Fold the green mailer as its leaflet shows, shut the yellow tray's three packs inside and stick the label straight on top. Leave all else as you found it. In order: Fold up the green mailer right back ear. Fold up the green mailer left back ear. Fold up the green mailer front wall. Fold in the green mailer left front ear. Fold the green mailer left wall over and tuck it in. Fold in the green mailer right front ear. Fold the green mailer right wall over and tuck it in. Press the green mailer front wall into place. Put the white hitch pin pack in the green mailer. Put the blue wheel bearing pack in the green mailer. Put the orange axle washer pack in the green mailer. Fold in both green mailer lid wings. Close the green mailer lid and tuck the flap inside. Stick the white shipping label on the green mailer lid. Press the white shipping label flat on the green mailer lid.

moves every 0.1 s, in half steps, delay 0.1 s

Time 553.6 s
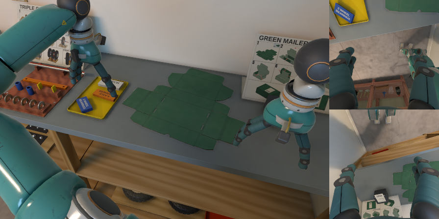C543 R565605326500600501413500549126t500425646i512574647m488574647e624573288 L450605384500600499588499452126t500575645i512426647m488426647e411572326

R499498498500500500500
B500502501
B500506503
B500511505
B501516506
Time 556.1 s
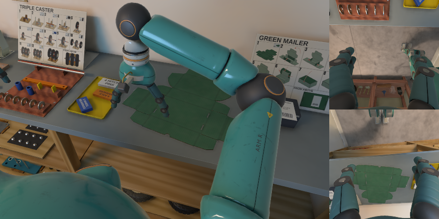C543 R485605362500600500405500530126t500425646i512574647m488574647e550573337 L361605396501600500596499471126t500575645i512426647m488426647e334572331

B501513506
B500509504
hold
hold
hold
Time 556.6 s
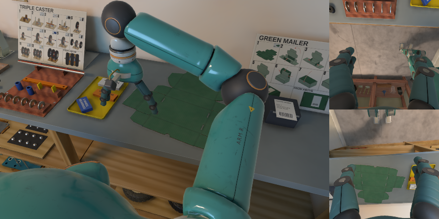C543 R480605364500600500404500529126t500425646i512574647m488574647e545573339 L355605396501600500596499472126t500575645i512426647m488426647e330572331

hold
hold
hold
hold
hold
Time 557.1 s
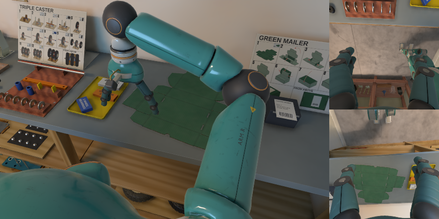C543 R480605364500600501404500529126t500425646i512574647m488574647e546573339 L355605396501600500596499472126t500575645i512426647m488426647e330572331

hold
R503502503
R508506506503498503500
R518512511505498506500e523526496
R530518516507496508500e532540494
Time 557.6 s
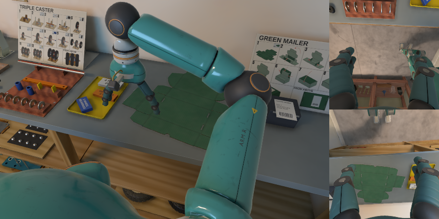C543 R482606365498600502404497528126t500425646i512574647m488574647e548576339 L355605396501600500596499472126t500575645i512426647m488426647e330572331

R540524521509496508500e539548490
R548526525513496509500e548556482
R558532527515496511500e554566474
R569536528518498508500e558570466
R580540526521500506500e561574458
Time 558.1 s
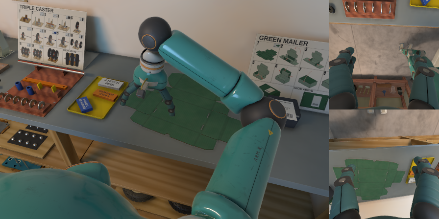C543 R497614372489598515404486523126t500425646i512574647m488574647e561592333 L355604396501600500596499472126t500575645i512426647m488426647e330572331

R589540524524502503500e562574449
R595540518523504499500e558572442
R600540512522504494500e554566435
R603538503523506490500e549560428
R602534496522506486500e545554427
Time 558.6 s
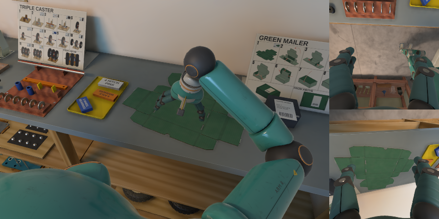C543 R523625377492593536404483523126t500425646i512574647m488574647e577611316 L356605396501600500596499472126t500575645i512426647m488426647e330572331

R597528490520506483500e539544429
R590524485516508481500e532534433
R581518480513508481500e526526438
R568512481511506482500e521520448
R555510484508504485500e516516457
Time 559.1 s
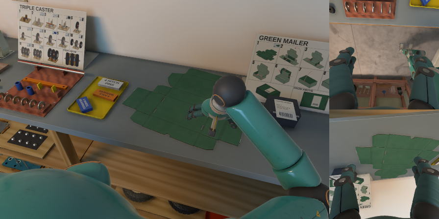C543 R547630373509587549404495526126t500425646i512574647m488574647e585620299 L355605396501600500596499472126t500575645i512426647m488426647e330572331

R539506487505502488500e511508470
R523502493502502493500e506504482
R509502495500502497500
R502500499
hold
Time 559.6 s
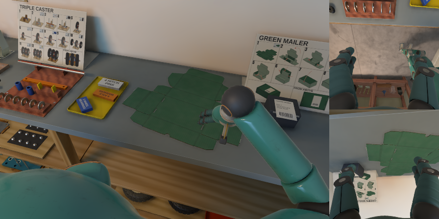C543 R553631371515585551404500528126t500425646i512574647m488574647e587621294 L355605396501600500596499472126t500575645i512426647m488426647e330572331

hold
hold
L501500502
L507502502500500497500
L515506505502502493500
L526510509504502489500
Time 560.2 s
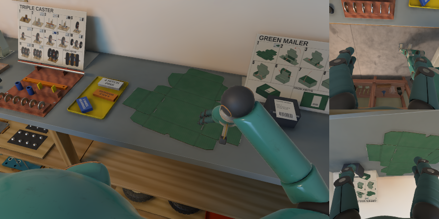C543 R553631371515585551404500528126t500425646i512574647m488574647e587621294 L357605397503600500596497471126t500575645i512426647m488426647e330573331

L536512511504502486500e501502504
L547514515506504482500
L558514516506504476500
L570516516505502472500e501512510
L578514517505502466500e501514510
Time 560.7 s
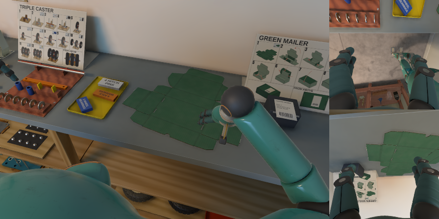C543 R553631371515585551404500528126t500425646i512574647m488574647e587621294 L372609400522598504593481468126t500575645i512426647m488426647e330575333

L588510516504502462500e501514510
L598506513503500458500e502514511
L605496512503498455500e502514511
L610496508498496452500e503520516
L614480507497492447500e503518513
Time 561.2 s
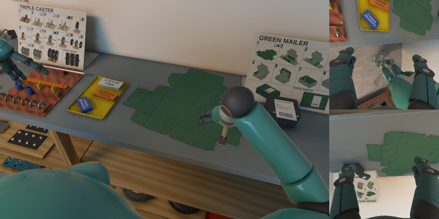C543 R553631371515585551404500528126t500425646i512574647m488574647e587621294 L400609404558582506579447469126t500575645i512426647m488426647e330580337

L615474504491490444500e506524519
L612466504487488442500e507524520
L606456506483484441500e507518518
L602452507477480440500e507520518
L591450511472478440500e510524521
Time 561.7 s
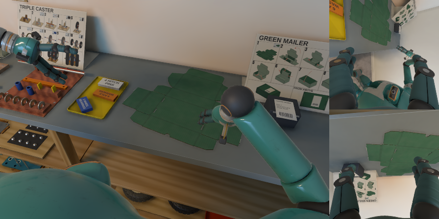C543 R553631371515585551404500528126t500425646i512574647m488574647e587621294 L430598405590542508543411488126t500575645i512426647m488426647e332586342

L581450517465476441500e511526522
L569454522459474443500e512530524
L560464527454472447500e515526524
L550472536450470451500e515526524
L541478541445468455500e518526524
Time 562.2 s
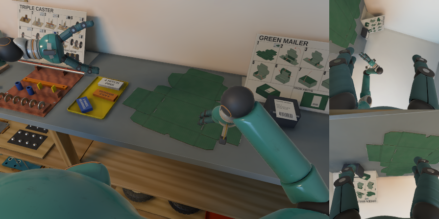C543 R553630371515585551404500528126t500425646i512574647m488574647e587621294 L449585412597500525492405531126t500575645i512426647m488426647e336592348

L534500545439466460500
L526500546440466464500
L524518546438466469500
L520526541438468471500e528520529
L517538532438468477500e528520529
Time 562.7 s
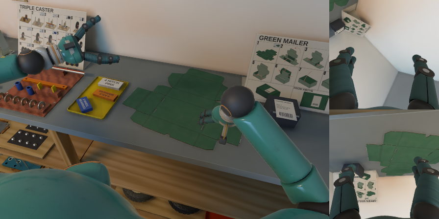C543 R553631371515585551404500528126t500425646i512574647m488574647e586621294 L456588425583494556451445567126t500575645i512426647m488426647e342599356

L517552522437470483500
L518560511439470487500
L517562501441472493500
L516566494444474496500
L514562485446474499500
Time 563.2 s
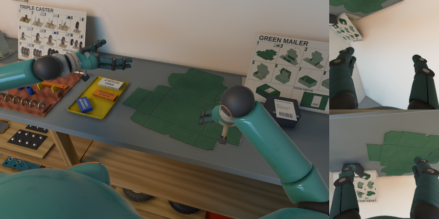C543 R553631371515585551404500528126t500425646i512574647m488574647e587621294 L460605427566523572428491569126t500575645i512426647m488426647e351602363

L513560475450474503500
L511552470456476507500
L507550465458478510500
L504544459461480510500
L502540456465482512500
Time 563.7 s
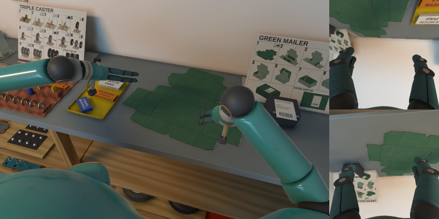C543 R553631371515585551404500528126t500425646i512574647m488574647e587621294 L462620418548556567415512551126t500575645i512426647m488426647e361602370

L496536456471482515500
L492528457475484517500
L493524458478486517500
L490520461480488517500e532500512
L488516465483490514500
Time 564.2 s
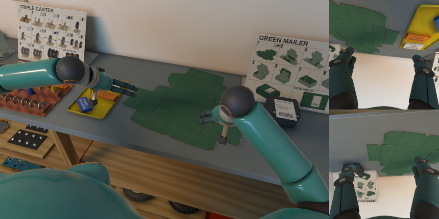C543 R553631371515585551404500528126t500425646i512574647m488574647e587621294 L460629407529576558407509535126t500575645i512426647m488426647e370601375

L489512469486492515500
L491510474489492512500
L492504478492494509500
L493504482494496508500
L495502488495496507500
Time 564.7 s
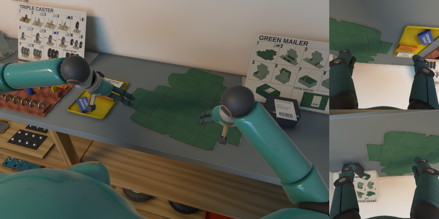C543 R553631371515585551404500528126t500425646i512574647m488574647e587621294 L457631399517584552404502529126t500575645i512426647m488426647e375600376

L496502493
hold
L500500500498500501500
hold
hold
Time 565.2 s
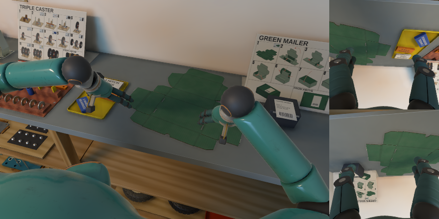C543 R553631371515585551404500528126t500425646i512574647m488574647e587621294 L457631399515585551404500528126t500575645i512426647m488426647e376599377

R506508534503500503500t500502500i500498500m500498500e504486505 L527508532503506495500t500497500i500503500m500503500
R511516567505500506500t500511500i500489500m500489500e497486515 L553516565505512490500t500489500i500511500m500511500
R512520582505502509500t500512500i500488500m500488500 L562522578506514489500t500488500i500512500m500512500
R511518583506502510500t500510499i500489499m500489499 L565518579508514488500t500490500i500511500m500511500
R511520580507500508500t500507499i500490499m500490499 L564520577508516488500t500493500i500511500m500511500
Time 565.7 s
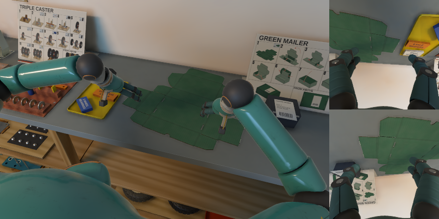C543 R555635387510584553405493529107t500437646i512561647m488561647e584621300 L470635414526582552407506537107t500563646i512439647m488439647e382604378

R513518579508500506500t500506500i500489500m500489500 L564518577508516488500t500494500i500511500m500511500
R513520579507502508500t500506500i500495500m500495500 L564518577506514489500t500494500i500510500m500510500
R511520580508502509500t500506500i500495500m500495500 L564518577506514489500t500494500i500504500m500504500
R511520580508502509500t500508500i500496500m500496500 L564518577507516486500t500493500i500503500m500503500
R513520579507502508500t500500501i500496500m500496500 L564520577507516486500t500501500i500503500m500503500
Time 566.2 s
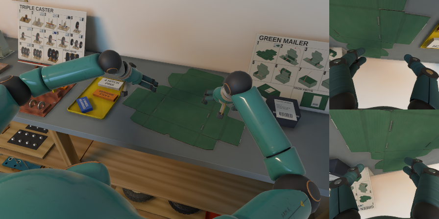C543 R558640409505581558406484529086t500447646i512550646m488550646e577623310 L488640434541575551414513550086t500553646i512450647m488450647e394609379

R517528572508502506500t500511501i500487500m500487500 L562522578508514488500t500490500i500513499m500513499
R526538564511500504500t500502500i500499500m500499500 L555528579508512488500t500497500i500501500m500501500
R536550548513500500500t500500499i500499500m500499500 L535544578505510490500t500490499i500505500m500505500
R543558532513500497500t500498499i500505500m500505500 L516560576503506495500t500501499i500495500m500494500
R547564520512500495500 L495570571503502497500i500496500m500496500
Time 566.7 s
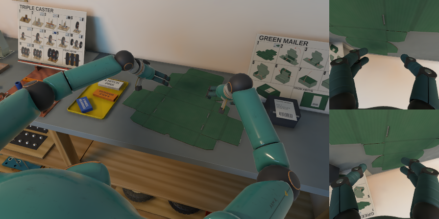C543 R566651424503576565406480528079t500450646i512546647m488546647e572626314 L499650455553569549421518559072t500545646i512457647m488456647e411612378

R546560516512500495500 L484570561
R528538508 L487546537502500499500
R510514502503502497500
R500498500
R499500498500500500500
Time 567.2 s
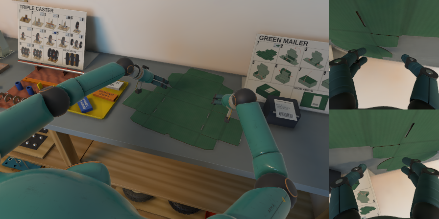C543 R573659426506572569406481528080t500451645i512548647m488548647e571630312 L498660463554568550422519559079t500549645i512453647m488453647e419614376

L498504501
hold
L500500500
R498504501 L500502500
R493524504 L500526497
R488544505 L502548496
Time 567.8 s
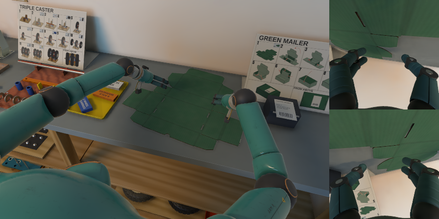C543 R573660427505572569406481527080t500451645i512548647m488548647e571631313 L497661463553568550421518559079t500549645i512453647m488453647e420615375

R490546501 L505550496
R494532500 L503534497
R497516500 L500518497
R497512500498500501500
hold
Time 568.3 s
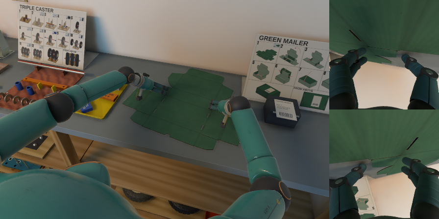C543 R571668427506572570406481527080t500450645i512548647m488548647e569634312 L498669462554568550422518559079t500549645i512453647m488453647e423618374

hold
R492508497495500504500t500501500 L504506489
R485504495494500505500 L506504479t500501501
R481504493494500505500 L504504468t500500501
R478504490495500507500t500502501 L500504460496496498500t500499501
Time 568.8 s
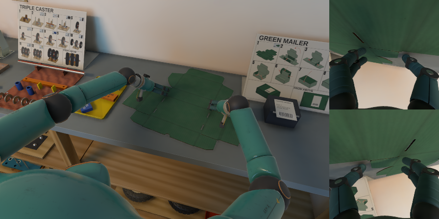C543 R569668426506573568406482527081t500450645i512548647m488548647e569633313 L499669460553568551421517559081t500551645i512453647m488453647e417621375

R483504480491498508500 L495504454494494500500
R488504468488496508500 L490504448493494501500t500498500e449508505
R493504461487494509500t500502500 L487504448490494504500t500498500
R494504460487494509500t500501500 L487504448485494505500
R494504460487494509500 L488502447483492504500
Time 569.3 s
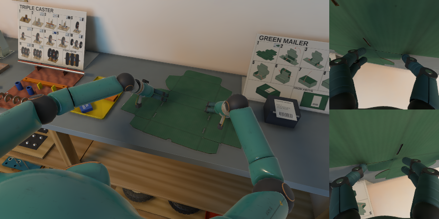C543 R566667419500579562405480526078t500453646i512548647m488548647e572633310 L496669447549571550418518555080t500549646i512453647m488453647e406623376

R494504460487494509500t500499500 L488502447481492506500
R494504460485492507500t500498500 L488502447478494506500
R494504460487492506500 L487502448477494507500
R494504460487494506500t500497500 L487504448478492508500
R494504460487494506500 L490504448480492507500
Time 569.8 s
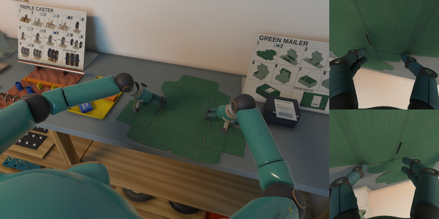C543 R564667409492585552405478522078t500453646i512548647m488548647e576632305 L493668433542581540414521547079t500548646i512453647m488453647e402621376

R494504460484494506500 L490504448478492506500
R494504460484494506500t500497500 L487504448478492506500
R493504461487494506500 L487504448478494506500
R494504463487494506500 L487504451478494506500t500501500
R496506474490496504500 L491506468t500501499
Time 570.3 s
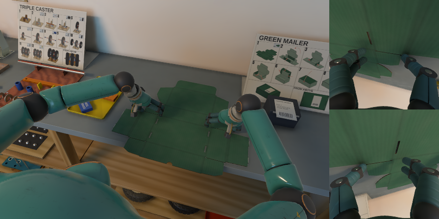C543 R562667399486590542405476519080t500451645i512548647m488548647e579630302 L490668420535589528410524538078t500548646i512453647m488453647e400621376

hold
Lt500502500
R500506497 Lt500502500
L500506497497498500500 B499500500
Lt500503500 B490500500
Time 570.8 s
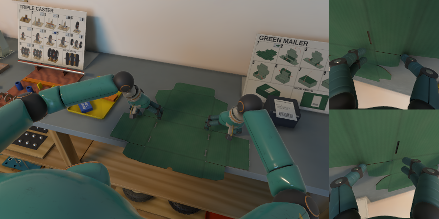C543 R561667397485591539405476518080t500451645i512548647m488548647e579630302 L489668417534591525410524535078t500548645i512453647m488453647e400621376

B477500500
B468500500
B470500500
Lt500502501 B483500500
L501506507t500502501
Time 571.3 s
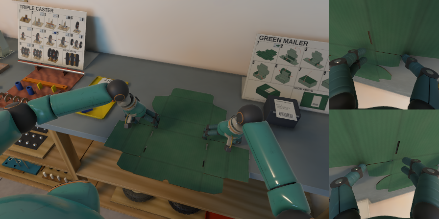C543 R557666383485591539405476518081t500450645i512548647m488548647e575630289 L486668403534591525409524535080t500550645i512453647m488453647e396621364

Rt500501500
Lt500501500
Lt500501500
Lt500501500
hold
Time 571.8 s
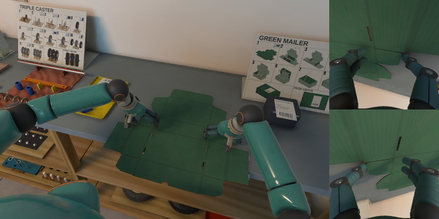C543 R558667385485591539405477519080t500451645i512548647m488548647e576630290 L486668405533591525409524535080t500550646i512453647m488453647e397621364

hold
R507484502503500500500t500506500i500493500m500493500 L500476494500500500500t500500501
R514468501504498502500t500512500i500488500m500488500 L504454480501500502500t500500501
R521464503506496510500i500488500m500488500 L521460450500498506500t500499500
R523478502509492519500t500509500i500489500m500489500 L536490419495496510500
R523492502508492522500t500504500i500495500m500495500 L545504403495496512500
